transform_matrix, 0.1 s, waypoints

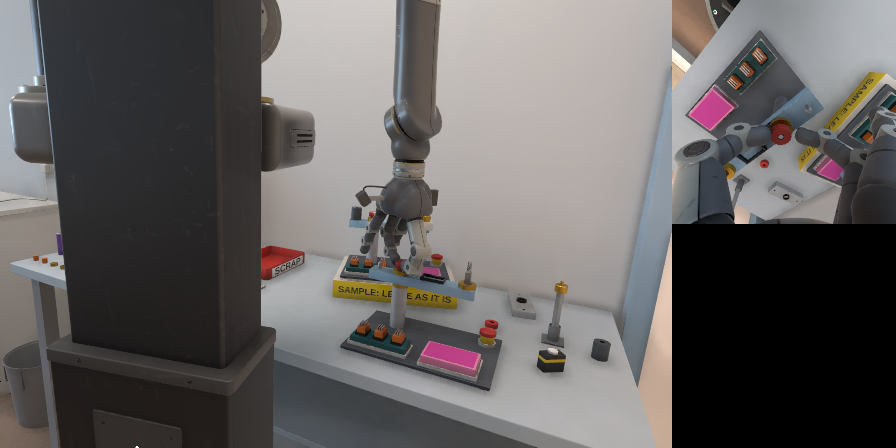R 297 -239 134, 2 1 -100, 85 53 2, 29, tips 0 -28 158, 30 113 166, 0 24 160, -30 113 167. Base. Camera -499 -290 385, 95 22 -21, 23 -97 4
matrix: -0.529 0.848 0.021 0.297 0.848 0.529 0.010 -0.239 -0.003 0.023 -1.000 0.134; gripper: 0.029; thumb: 0.000 -0.028 0.158; index: 0.030 0.113 0.166; middle: 0.000 0.024 0.160; ring: -0.030 0.113 0.167
base: 0.000 0.000 0.000

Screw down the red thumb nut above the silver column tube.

matrix: -0.725 0.688 0.014 0.298 0.688 0.725 0.022 -0.240 0.004 0.025 -1.000 0.134; gripper: 0.026; thumb: 0.000 -0.027 0.158; index: 0.030 0.125 0.157; middle: 0.000 0.021 0.160; ring: -0.030 0.125 0.157
